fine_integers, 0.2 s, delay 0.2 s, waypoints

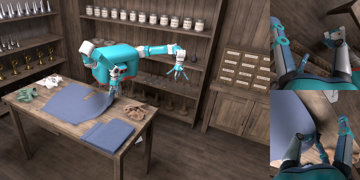R 291 -160 887, -1 0 -100, 89 46 -1, 1, tips 0 -12 122, 77 0 121, 0 2 123, -76 0 121. L 541 322 1019, 0 0 -100, 42 -91 0, 55, tips 0 34 123, 95 0 110, 0 -34 123, -95 0 110. Base. Camera 1618 -844 1774, -72 48 -50, 54 84 3
29091,-15987,88718,-16270,-26817,50,55,0,-1225,12195,7726,0,12121,0,170,12266,-7632,0,12115,54137,32157,101881,-30666,-6677,-58,5459,0,3392,12300,9503,0,10968,0,-3407,12330,-9503,0,10967,0,0,0

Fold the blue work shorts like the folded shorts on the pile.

28852,-16372,89888,-16236,-26877,22,0,0,1155,10526,7504,0,12183,0,-3117,8903,-7528,0,12161,54135,32155,101869,-30686,-6638,12,5482,0,3390,12303,9593,0,10848,0,-3439,12360,-9592,0,10848,36,0,4
